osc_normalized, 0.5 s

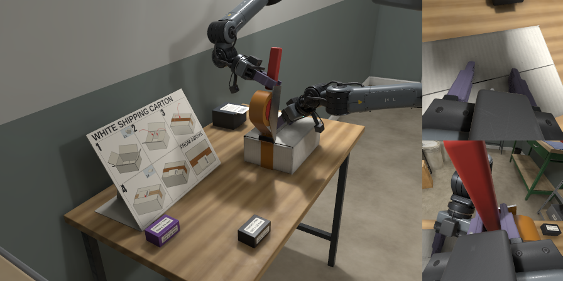R 442 -32 300, -58 75 -32, 69 66 29, 26. L 373 -117 123, 27 -67 -69, -93 -37 0, 60. Camera 840 1017 659, -16 -88 -44, -98 20 -5

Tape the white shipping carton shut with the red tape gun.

[-0.141, -0.133, -0.011, 0.037, -0.034, 0.000, 1.00, -0.114, 0.148, 0.116, 0.000, 0.000, 0.000, -0.27]
